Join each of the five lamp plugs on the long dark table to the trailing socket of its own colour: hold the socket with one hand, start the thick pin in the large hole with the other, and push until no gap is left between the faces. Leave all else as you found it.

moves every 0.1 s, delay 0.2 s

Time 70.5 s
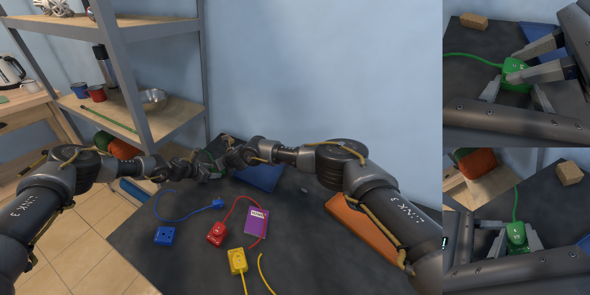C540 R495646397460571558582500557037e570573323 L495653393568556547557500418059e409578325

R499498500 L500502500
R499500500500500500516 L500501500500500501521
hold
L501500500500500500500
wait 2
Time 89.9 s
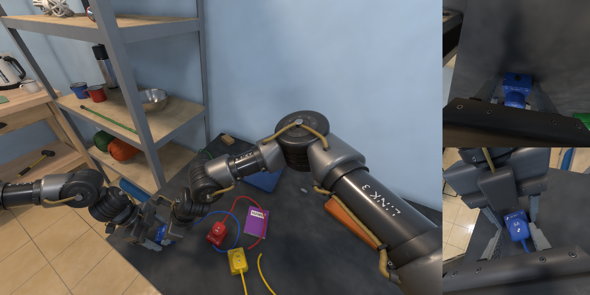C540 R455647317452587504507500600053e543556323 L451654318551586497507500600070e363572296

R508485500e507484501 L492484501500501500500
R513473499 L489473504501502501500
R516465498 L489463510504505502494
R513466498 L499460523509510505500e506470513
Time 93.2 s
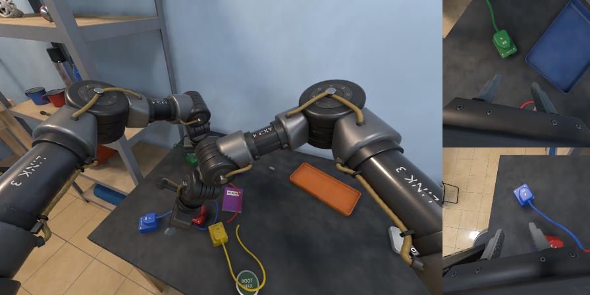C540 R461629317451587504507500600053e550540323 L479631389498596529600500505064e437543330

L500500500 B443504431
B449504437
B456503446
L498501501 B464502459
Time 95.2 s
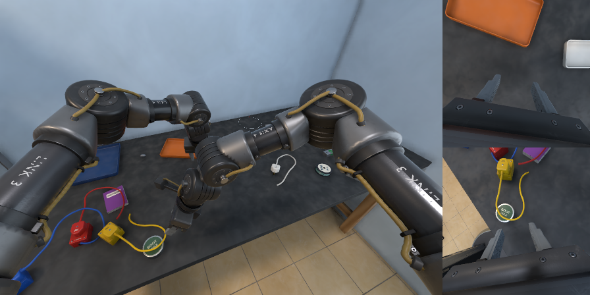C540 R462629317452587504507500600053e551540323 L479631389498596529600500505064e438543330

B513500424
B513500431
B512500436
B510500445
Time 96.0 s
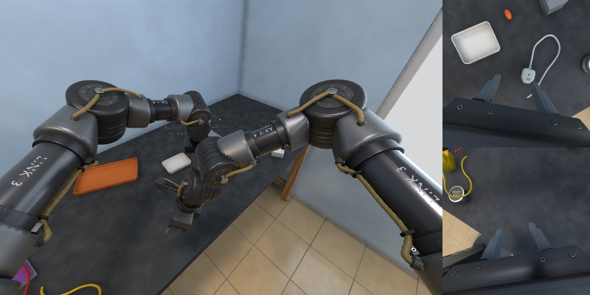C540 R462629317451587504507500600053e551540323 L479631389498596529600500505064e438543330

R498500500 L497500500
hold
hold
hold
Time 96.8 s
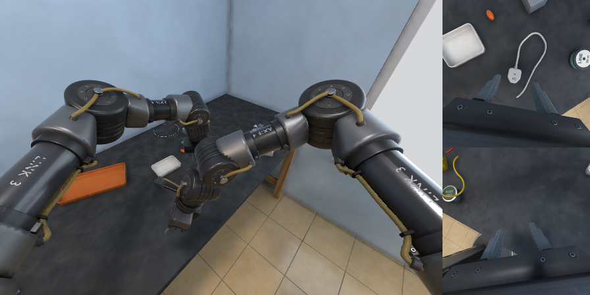C540 R462629317452587504507500600053e550541323 L478631389498596529600500505064e437543331

L498527502
L498533503499499500500
L499532504
L499527503
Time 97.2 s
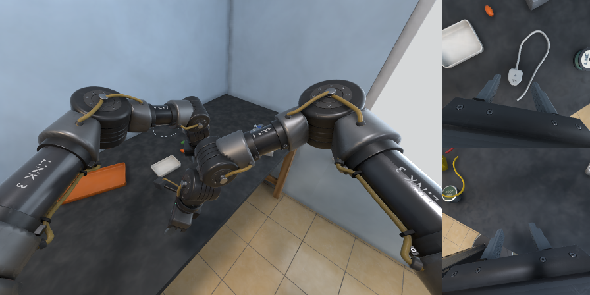C540 R462629317452587504507500600053e550541323 L478637390498596529600500506064e438547331

L500519502
L500512501
hold
L500502500
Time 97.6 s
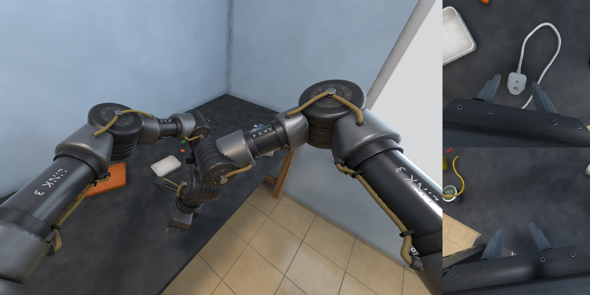C540 R462629317452587504507500600053e550541323 L477648391498596528600500506064e441556331

hold
L500500499500500500460
L500499500500500500460
L500499500500500500460
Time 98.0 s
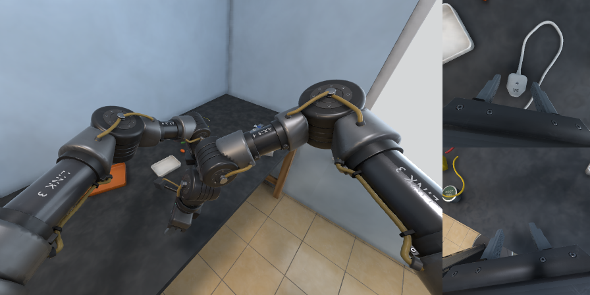C540 R462629317452587504507500600053e550541323 L477650392498596528600500506064e441557331

L500500500500500500460
L500500499500500500462
hold
L500500500
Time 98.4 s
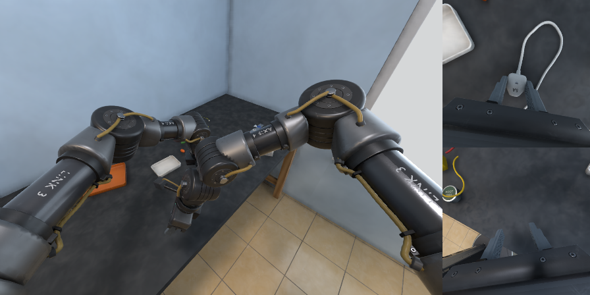C540 R462629317452587504507500600053e550541323 L477649392498596528600500506037e441557331

hold
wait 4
R505500509502507500529 L500492500
R511501521504515500500 L500481500501501500500
R520501537507526501500 L501463499502503499500
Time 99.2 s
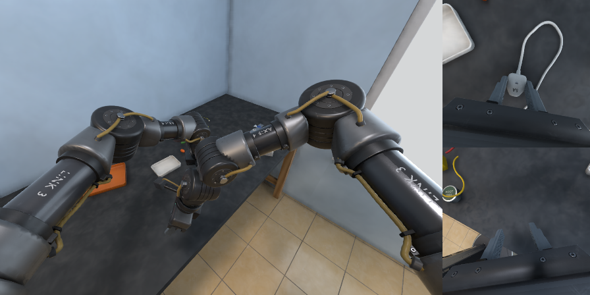C540 R462629317452587504507500600053e550541323 L477649392498596528600500506037e441557331

R527502549510535503500 L502449498504506499500
R532501557513540506500 L503439498506510498500
R534501559514542509500e502507501 L504438497509514498500e470454493
R534500559515541512500e499510501 L505446499514521498500
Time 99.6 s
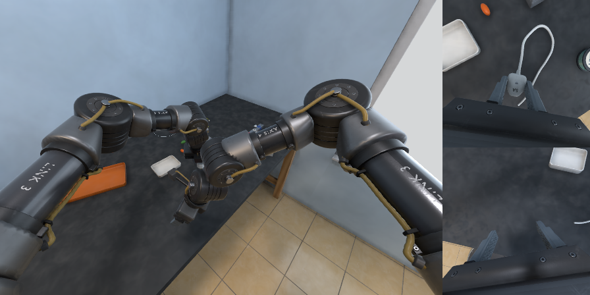C540 R469629330455585527539492592082e553541324 L478636391500595531600499502037e436548331

R534500559517540515500 L507457501520527499500
R534499558518537518500 L510469504526533500500
R533499555518534519500 L512477506532536502500
R527499543515526515500 L513480507536535504500
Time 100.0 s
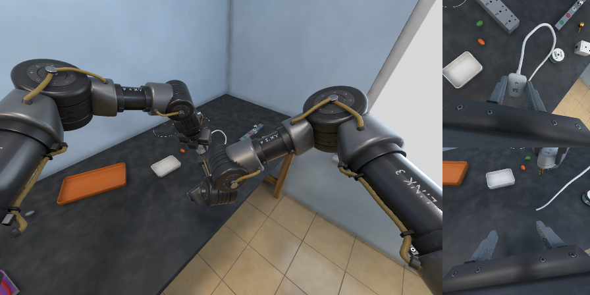C540 R482629354469570565583487554082e554545325 L480615391513587547597500475037e422532328

R519499529512518511500 L512480505538533505500
R510499515507509506500 L510481503537528506500
L508484502533521506500e470529494
L505489502523513504500e481528497
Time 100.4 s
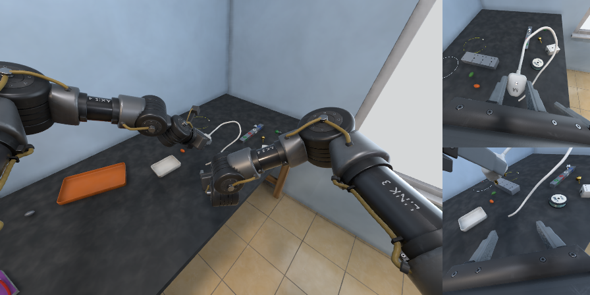C540 R493629371485549586598500518082e556556325 L485606393538560570574526437037e405534324

L502495502513506502500e489517498
hold
hold
L500500500
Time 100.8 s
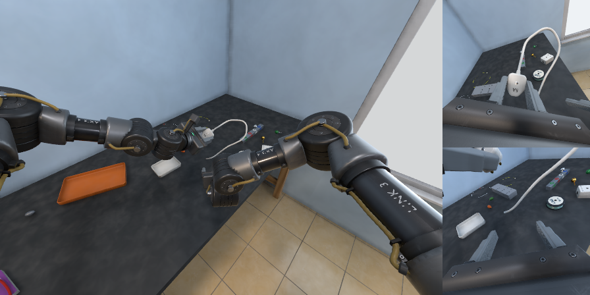C540 R494629373486547587599501515082e556557325 L487601394551538577558552437037e398543323

hold
hold
hold
hold
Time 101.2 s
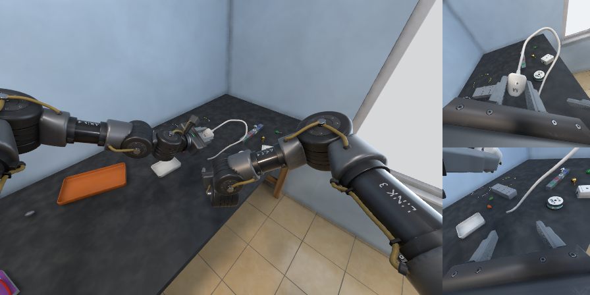C540 R494629373486547587599501515082e556557325 L487601394551537578558552437037e397543323

hold
hold
hold
hold
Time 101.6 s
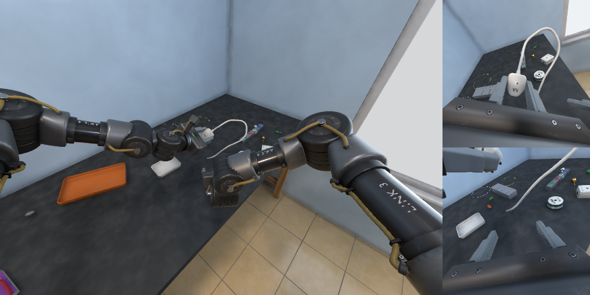C540 R494629373486547587599501515082e556557325 L487601394551537578558552437037e397543323

hold
hold
hold
B503500498
B511500490
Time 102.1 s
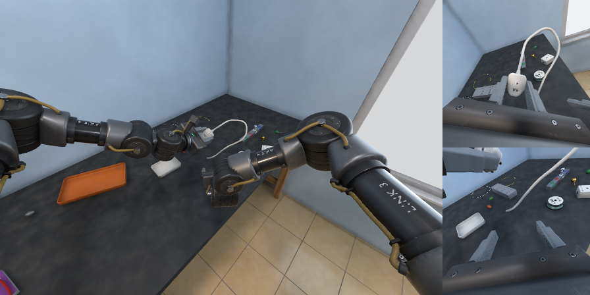C540 R494629373486547587599501515082e556557325 L487601394551537578558552437037e397543323

B524500478
R502502503 L502502504 B537499466
L503503505500501500500 B548498456
L504503504 B555497450
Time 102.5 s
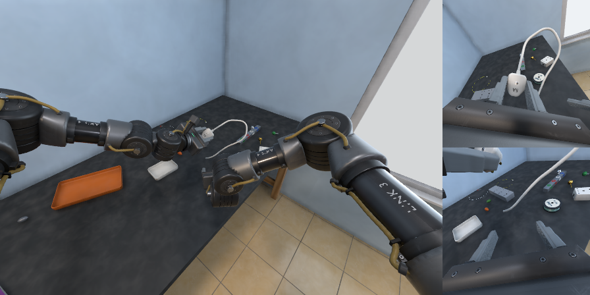C539 R495628373486546588599501515082e556557327 L488600394551537578558553438037e398544325

R502501501 B559497448
B559497449
B557497451
B552498455
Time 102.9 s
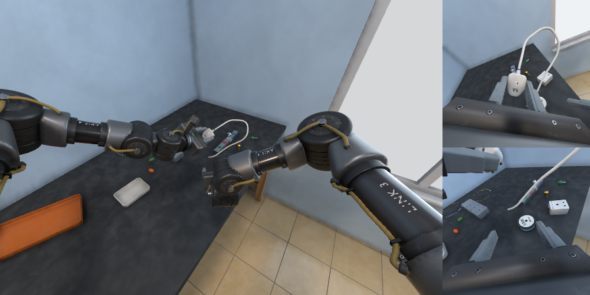C540 R495629373486547587599501515082e556557324 L488601394552537577557553437037e397544323

B543498463
B532499472
R499497497 B519499484
R497497496 L497496496
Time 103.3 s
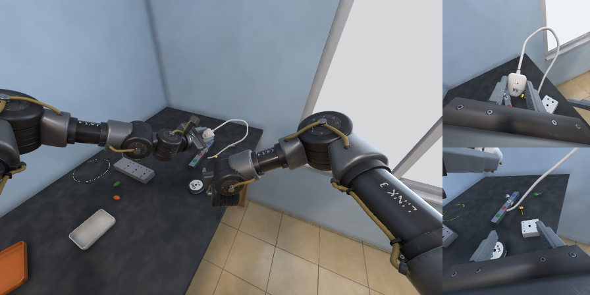C540 R495630372486547587599501515082e556557324 L488602394551537577557552437037e397544322

R497497496
hold
hold
hold
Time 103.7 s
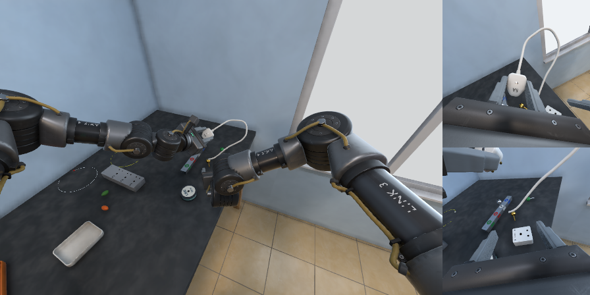C540 R494629373486547587599501515082e556557325 L487601394551537578557553437037e397544323

hold
R500499499
hold
hold
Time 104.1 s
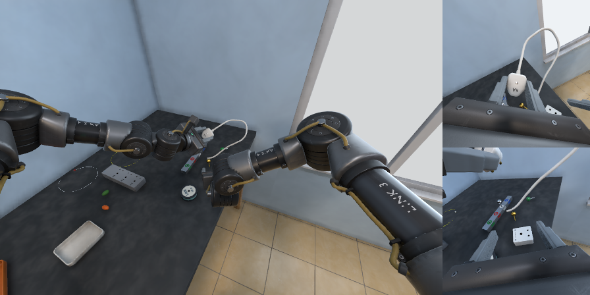C540 R494629373486547587599501515082e556557324 L487601394551537577557553437037e397544322

hold
hold
hold
hold
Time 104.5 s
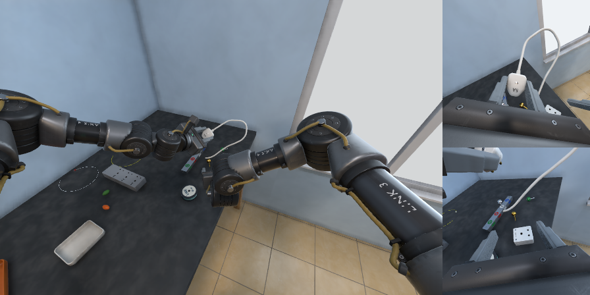C540 R494629373486547587599501515082e556557325 L487601394552537577557553437037e397544323

hold
hold
hold
hold
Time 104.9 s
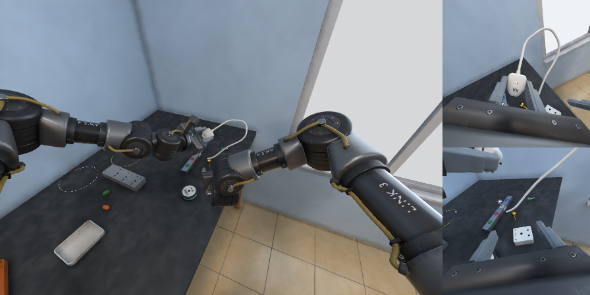C540 R494629373486547587599501515082e556557325 L487601394552537578557553437037e397544323

hold
hold
hold
hold
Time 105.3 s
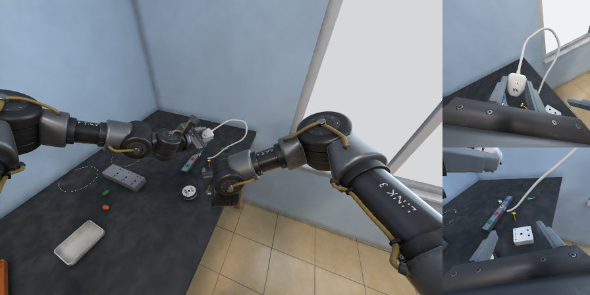C540 R494629373486547587599501515082e556557325 L487601394552537577557553437037e397544323

hold
hold
hold
R502509496500501500500 L504504498496502502500
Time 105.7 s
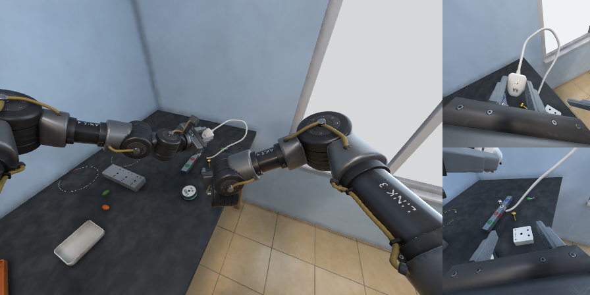C540 R494629373486547587599501515082e556557325 L487601394552537577557553437037e397544323

R503519491501502500500 L509510496491505504500
R505530487501503499500 L516518493485509507500
R506533486501504499500 L520523490481512508500
R505525490 L516520491483510507500
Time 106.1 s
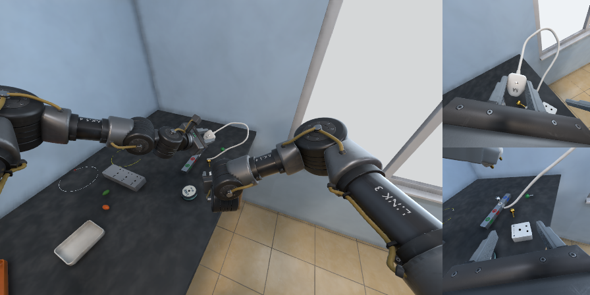C540 R495634371488546588599501513082e555561325 L490604393554544572552549431037e399542323

R502513494 L511513493488507505500
L505505496494503503500
hold
hold
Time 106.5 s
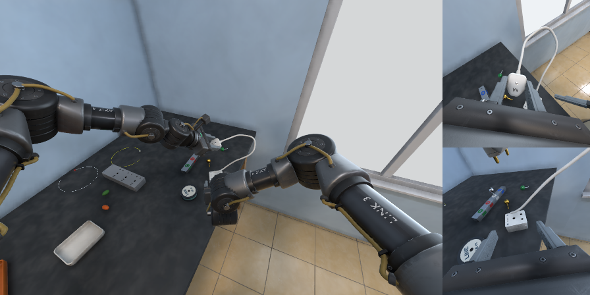C540 R496643367491546588599500510082e553571323 L495611390557562554539537416037e406539325

L500500500
hold
hold
hold
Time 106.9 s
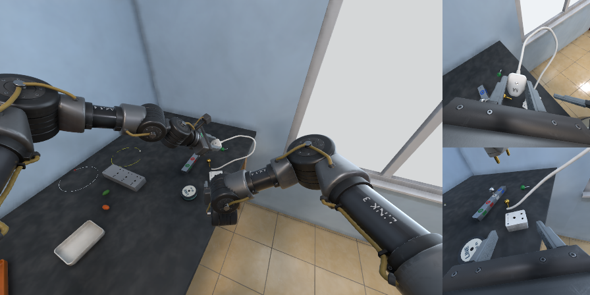C540 R496643367491546588599500510082e554571323 L495611390556563554539537416037e407538326

hold
hold
hold
hold
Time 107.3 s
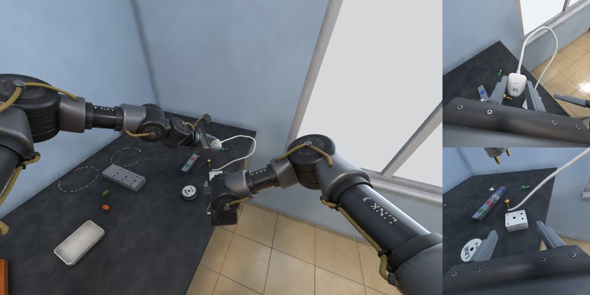C540 R496643367491546588599500510082e554571323 L495611390556563554539537416037e407538326

hold
hold
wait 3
R500505505 L502502499498502501500
R499510512 L505506499495503502500
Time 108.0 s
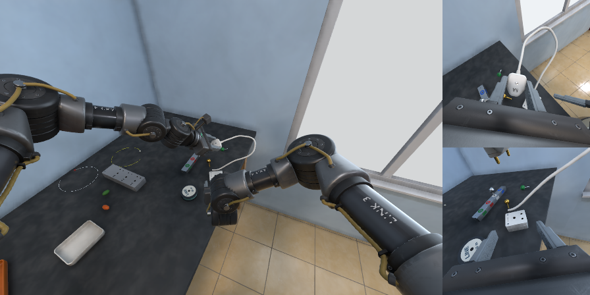C540 R496643367491546588599500510082e554571323 L495611390556563554539537416037e407538326

R498517520 L508511499491506504500
R498521524e491500498 L510514498488507505500
R498519523e497507498 L511516497486508506500
R499515518500500500460e501511498 L512516496485509506500
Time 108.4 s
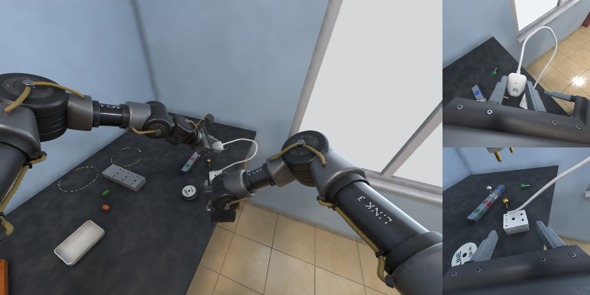C540 R496648373491546589599500510082e550568323 L498614390557569544532531410037e410538327

R500509510500500500460e502508499 L512515496485509506500
R500505504500500500460e504506500 L511515496486509506500
R500501502500500500460 L508517495487508506500
R500501501499500500490 L504519494489507505500
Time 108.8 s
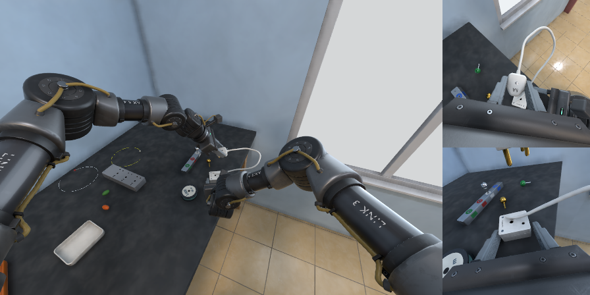C540 R495653379491545589600500510061e549572322 L502621388554581522519513403037e422539329

R500501500500500500490 L496524492492504503500
R500501499500500500490 L489528489
L486528489
L487523490500501500500
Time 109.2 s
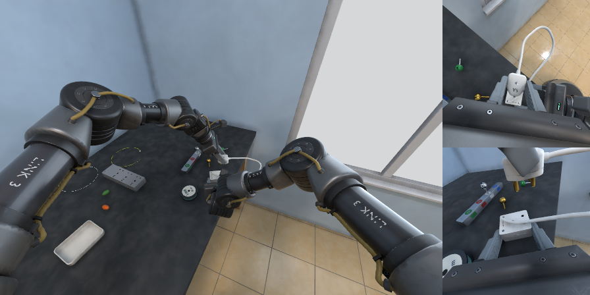C540 R495653380491545589600500510059e550572322 L502629385551586506510501401037e433544331

L491514494
L496506497
hold
hold
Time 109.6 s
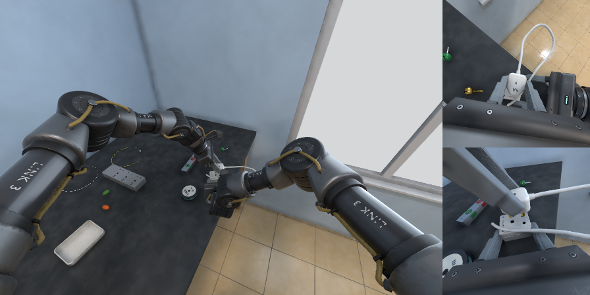C540 R495653380491545589600500510059e550572322 L498637382551586505509501400037e429549331

L500500500
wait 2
L501502501
L501505502500500501500
L500508502
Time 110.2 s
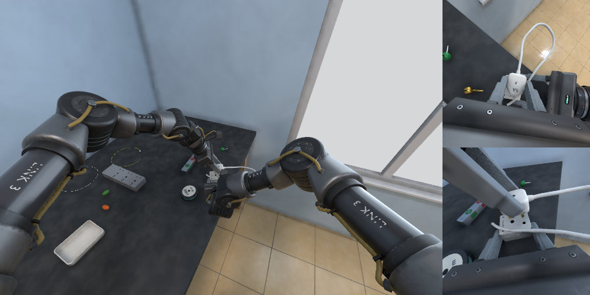C540 R495653380491545589600500510059e550572322 L498638382551586505509501400037e428549331

L500510501
L500510500
L500508500
L500505500e499507501
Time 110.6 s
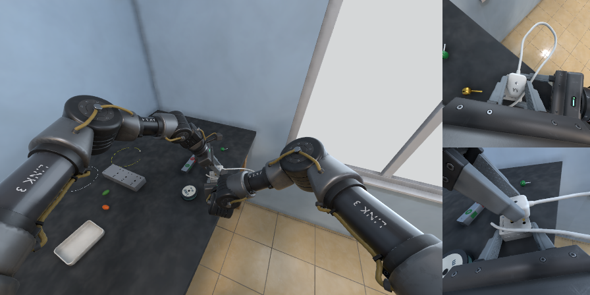C540 R495653380491545589600500510059e550572322 L498641382550587505509500400037e430551331

hold
hold
hold
L500504500
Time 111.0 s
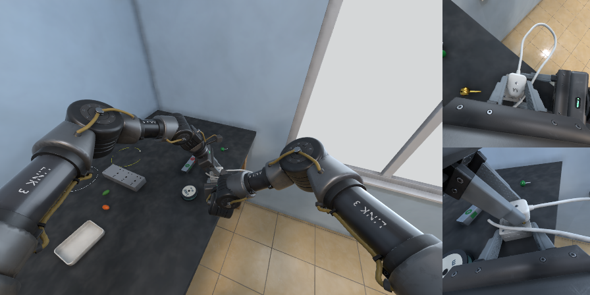C540 R495653380491545589600500510059e550573322 L498643382550587505510501400037e430553331

L500509500500500501500
L500513500
L500516500
L500519500500500501500
L500521500499500502500
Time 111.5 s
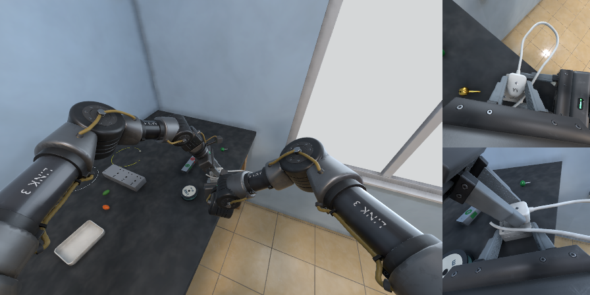C540 R495653380491545589600500510059e550573323 L498644383549587505510501400037e431555332

L500520500
L500519500
hold
hold
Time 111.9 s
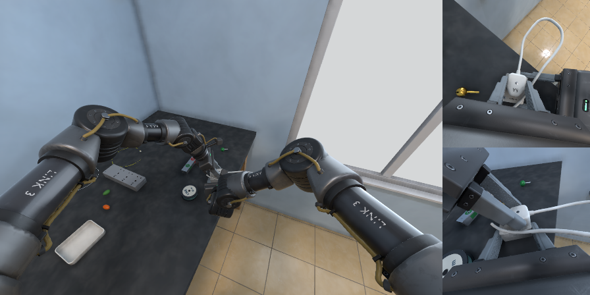C540 R495653381492545589600500509059e550573323 L499646384550587506510501400037e431557332

hold
R500502500499499499500 L500513500499500502500
R500503500e505503500 L500507501500500501500
Re508505500 L500502501
R500503500498499500500 L501498501500500500500
L501497501
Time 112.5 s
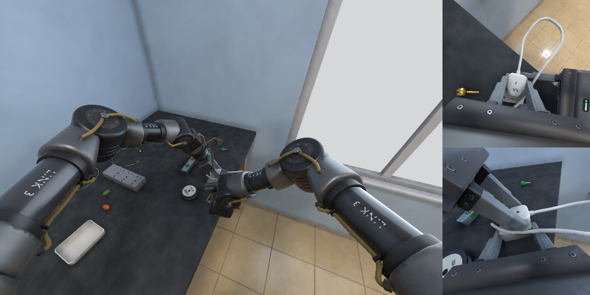C540 R495653380491545589600500510059e551573323 L498646383550586506510501401037e431556332

hold
hold
R500502500499500500500 L501498500
R500501500499500499521 L501500500
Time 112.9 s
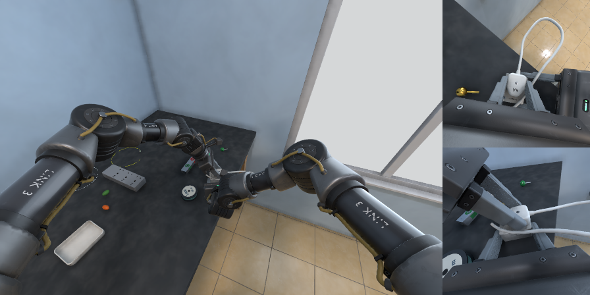C540 R495653380491545589600500510059e552574322 L498646383550587506510501401037e430556331

hold
R499500500500499500500
hold
R501498499500500500500
R502495494
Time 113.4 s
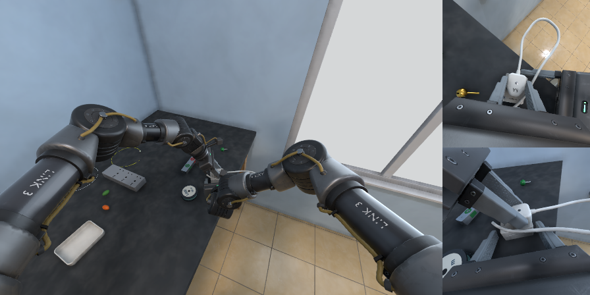C540 R495653379491546588599500510080e552574322 L499646382550586506510501401037e430556331

R502490487
R503482478
R503476471
R503478475
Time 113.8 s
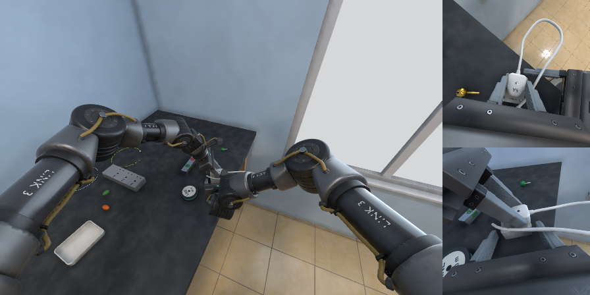C540 R496651377491546588599500510080e554574323 L499646382550586506510501401037e430556331

R501484482
R500491491
L500500500500500500516
hold
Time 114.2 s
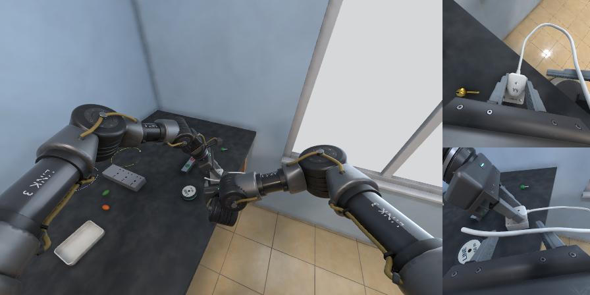C540 R496643368491546588599500510080e562579322 L498646382550587506510501401037e430556331

hold
L500500500
R500500499 L499499500
R500496496 L496493500
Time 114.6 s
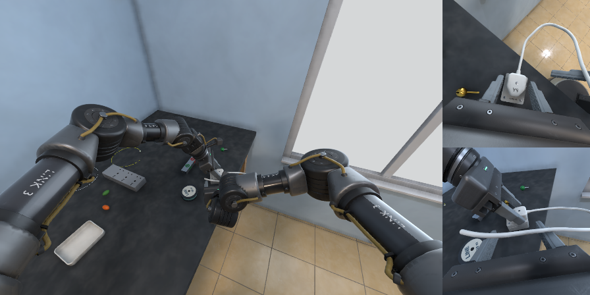C540 R496642367491546588599500510080e563580322 L499646382550587506510501401053e430556331

R501490492 L492485499
R501479487 L488476498
R500470483 L486469497
R501466483 L485461498
